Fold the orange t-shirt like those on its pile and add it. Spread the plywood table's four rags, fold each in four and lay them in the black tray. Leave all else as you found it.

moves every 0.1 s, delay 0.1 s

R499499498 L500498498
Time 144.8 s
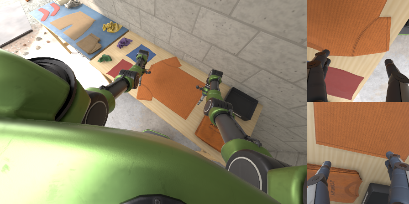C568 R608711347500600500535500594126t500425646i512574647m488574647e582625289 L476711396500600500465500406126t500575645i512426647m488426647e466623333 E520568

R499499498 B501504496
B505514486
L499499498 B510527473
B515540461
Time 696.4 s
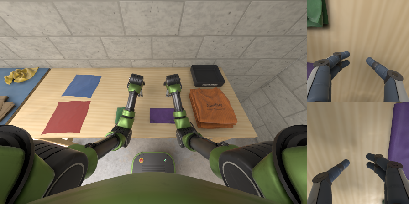C558 R532674381500600500496500400040t500471646i512528646m488528647e547647284 L474673382500600500496500600039t500529646i512472647m488473647e455646285 E500558

B494561501
B494564501
B494567501
B494569501
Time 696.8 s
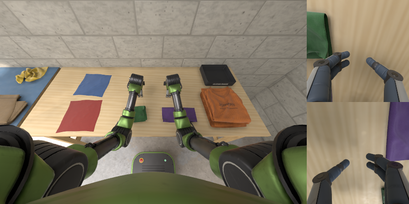C558 R532674381500600500496500400040t500471646i512528646m488528647e548647283 L474673382500600500496500600039t500529646i512472647m488473647e455646285 E500558

B494571501
B494573501
B493574501
B493574501
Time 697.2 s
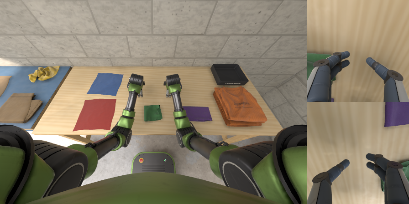C558 R532674381500600500496500400040t500471646i512528646m488528647e548647284 L475674382500600500496500600039t500529646i512472647m488473647e455646285 E500558

B493574501
B494574501
B494573500
B494572500
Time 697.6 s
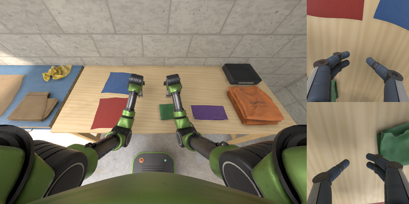C558 R532673381500600500496500400040t500471646i512528646m488528647e548647284 L475673382500600500496500600039t500529646i512472647m488473647e456646285 E500558

B493570501
B494567501
B494564501
B494562501
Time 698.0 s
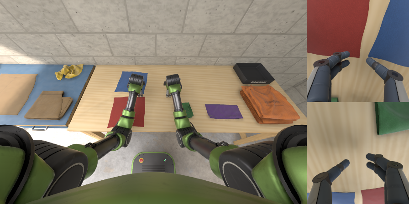C558 R533673381500600500496500400040t500471646i512528646m488528647e549647284 L475674382500600500496500600039t500529646i512472647m488473647e456646285 E500558

B495558501
B496554501
B496550501
B496545500
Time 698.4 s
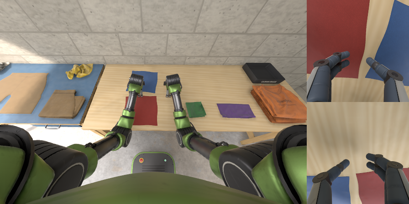C558 R533674381500600500496500400040t500471646i512528646m488528647e546647283 L475674382500600500496500600039t500529646i512472647m488473647e454646285 E500558

B496540500
B496535501
B497530501
B498524500
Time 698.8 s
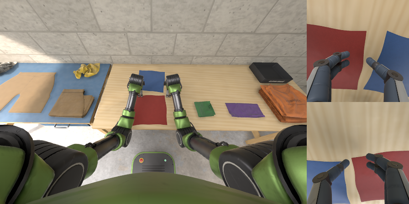C558 R533674381500600500496500400040t500471646i512528646m488528647e549647284 L475674382500600500496500600039t500529646i512472647m488473647e456646285 E500558

B499518500
B499513500
B499507500
hold
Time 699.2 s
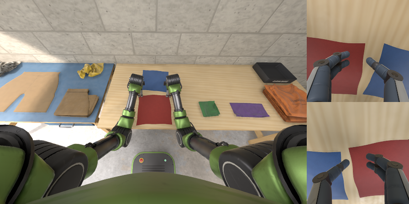C558 R533674381500600500496500400040t500471646i512528646m488528647e549647284 L475674382500600500496500600039t500529646i512472647m488473647e456646285 E500558

hold
hold
hold
hold
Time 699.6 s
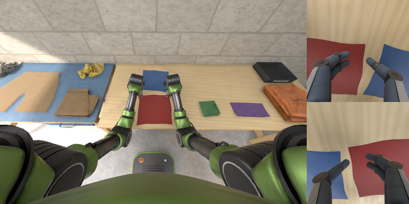C558 R532674381500600500496500400040t500471646i512528646m488528647e548647284 L475673382500600500496500600039t500529646i512472647m488473647e455646285 E500558

hold
R500502500 L500502499
R500505500 L500505500
R500510502499500500500 L500510501499500500500
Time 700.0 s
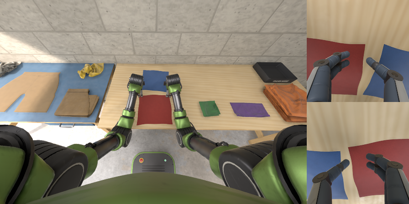C558 R532674381500600500496500400040t500471646i512528646m488528647e548647284 L475674382500600500496500600039t500529646i512472647m488473647e456646285 E500558

R499514503 L499514502
R499516504498500500500 L499517502498500500500
R499518504 L499518503
R499518504498500500500 L500518502498501500500
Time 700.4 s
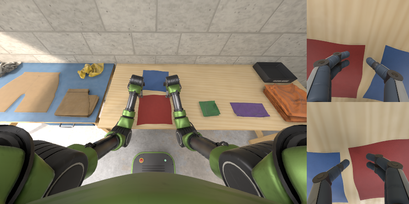C558 R532678382500600499496499400040t500471646i512528646m488528647e548646284 L474678382500600499496501600039t500529646i512472647m488473647e456646285 E500558

R499518503 L500518502
R499518502499500500500 L500518501
R500517501499500500500 L499518501499500500500
R500515501 L499515500
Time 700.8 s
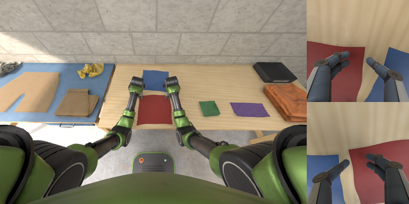C558 R532684384500600496496496400040t500471646i512528646m488528647e548646285 L474684383500600497497503600039t500529646i512472647m488473647e455646285 E500558

R500512500 L500512500
L500507499
hold
hold
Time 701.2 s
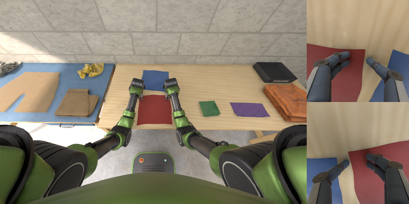C558 R532688384500600496496496400039t500472645i512528646m488528647e548646285 L474688384500600496496504600039t500528646i512472647m488473647e455646285 E500558

L500502499
R500502499
hold
Rm500499500 Lt500499500i500501500m500501500
R500502498498500500500t500504499i500497499m500497499 L500502498498500500500t500496499i500504499m500503499
Rt500509498i500493499m500493499 Lt500492498i500507498m500506498
R500502497t500516495i500488497m500488497 Lt500486496i500511497m500510497
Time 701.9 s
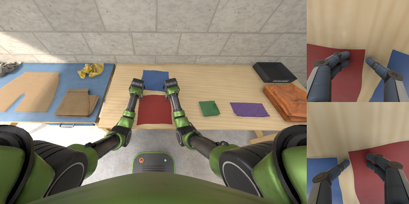C558 R532688385500600497496497400038t500472645i512527646m488527646e548646285 L474688384500600497496503600038t500528645i512473647m488473647e455646285 E500558

R500501497498500500500t500517495i500487497m500487497 L500501497498500500500t500487496i500511497m500510498
R500500497t500515495i500487496m500487496 Lt500485495i500513497m500513497
R500499498t500505499i500494499m500494499 L500499497t500491497i500509498m500509498
R500499498t500498502i500499501m500500501 L500499498499500500500t500496500i500505500m500505500
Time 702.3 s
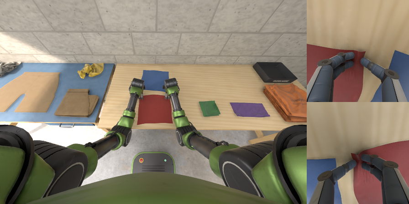C558 R532688384500600494496494400008t500489640i512514643m488514643e548646285 L474688383500600495496505600011t500513641i512485644m488485644e455646285 E500558

R500499498499500500500t500495504i500502503 L500499498t500512506i500492504m500492504
Rt500494503i500503502m500504502 L500499498
R500500498t500493504i500505503m500505503 Lt500508504i500494502m500494502
R500500498499500500500t500493503i500505502 L500501498499500500500t500505502i500496501
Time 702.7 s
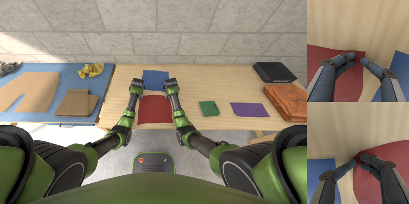C558 R532688383500600494496494400010t500487643i512514645m488514644e548646285 L474688383500600494496506600014t500515643i512485646m488484646e455646286 E500558

R500500498 L500501498i500499500
R500501498t500502500i500497499m500497499 L500502498498500500500t500496499i500505499m500505499
R500502498499500500500t500508497i500491497m500492497 L500502498t500488496i500511497m500510497
R500502498498500500500t500515494i500486495m500487495 L500502497498500500500t500480491i500517493m500516494
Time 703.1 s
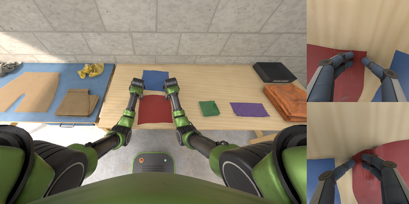C558 R532688383500600493496493400014t500485644i512516646m488516646e548646286 L475688383500600493496507600015t500516644i512484646m488484646e456646286 E500558

R500501497t500518491i500484494m500484494 Lt500480490i500517493m500517493
R500499497498500500500t500515493i500487495m500487495 L500499497498500500500t500486493i500513495
Rt500512494i500489496m500489496 Lt500491496
R500499498498500500500 L500499498498500500500t500492497i500509497m500508497
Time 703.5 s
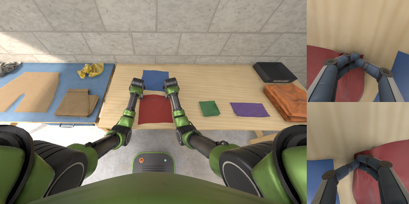C558 R532689382500600491496491400000t500495640i512506643m488507643e548646286 L475689382500600491496509600000t500501638i512496642m488495642e455646286 E500558

R500500499498500500500t500512494i500490496m500489495 L500500498498500500500t500495499i500507498m500506499
R500500498t500513494i500489496m500488495 Lt500510507i500494504m500494505
R500500498498500500500t500513493i500489495 L500500498498500499500t500506504i500497502m500497502
Rt500514493m500487495 Lt500496499i500505499m500504499
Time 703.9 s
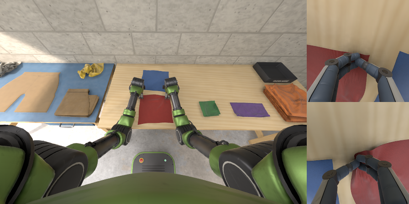C558 R532689382500599489496489401000t500496640i512505643m488507644e548645287 L475689382500599489496511599000t500503641i512496644m488495644e456645287 E500558

Rt500513493 Lt500505502i500498501m500498501
Rt500512494i500490495m500488495 Lt500502501i500500501m500500501
Rt500513493i500489495 L500500499t500498499i500503499m500503499
Rt500514493i500488495m500487494 Lt500490495i500509496m500510496
R500500498t500515492 Lt500483491i500514493m500515493
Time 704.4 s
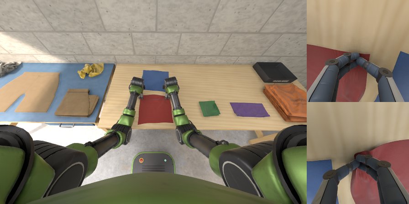C558 R532689382500599488496488401000t500496641i512504643m488507644e548645287 L475688382501599488496512599000t500505642i512495645m488494645e456645287 E500558

Ri500488494m500486494 L500500498t500484491i500514493m500514493
hold
Lt500486492
hold
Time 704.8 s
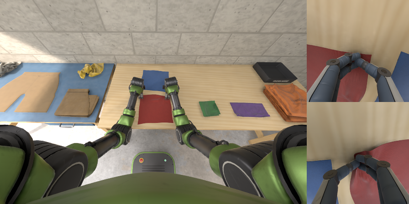C558 R532689382500599488496488401000t500496641i512504644m488506644e548645287 L475689381501599488496512599000t500501641i512498644m488498644e456645287 E500558

Rt500515492
Lm500513494
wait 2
L500497500501500500500t500491495i500509496m500509496
Rm500485493 L500495500t500489494i500511495m500510495
L500492500502500501500t500493497i500506497m500506497
L501491500503500501500t500504501i500497500m500497500
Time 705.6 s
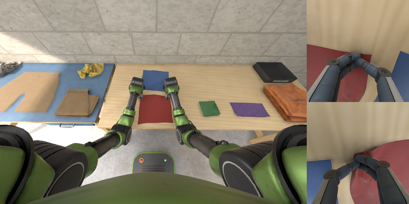C558 R532689382500599488496488401000t500496641i512503643m488506644e548645287 L475688381501599489496511599000t500502641i512497644m488498644e456645287 E500558

L501492501t500512504i500490502m500490502
L501494501502500500500i500491502
L501496502t500512503i500490502m500489502
L501497502m500494501
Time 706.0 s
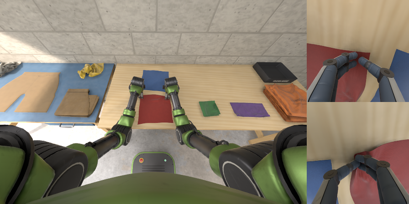C558 R532689382500599488496488401000t500496641i512503643m488506644e548645287 L475686382500600491496509600005t500512645i512489646m488489646e456645287 E500558

L501498503t500507501i500493501m500493501
Lm500496500
L501499502t500505500i500494500m500494500
L501499502i500497500m500497500
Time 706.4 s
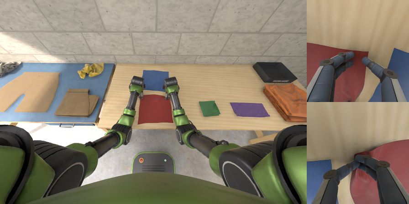C558 R532689382500599488496488401000t500496641i512503643m488506644e548645287 L475685383500600491496509600020t500519646i512482647m488482647e456645287 E500558

L501498503t500505500i500495500m500494500
L501498503m500496500
L500498503t500506500i500494500m500494500
L500499502t500503500i500496500m500497500
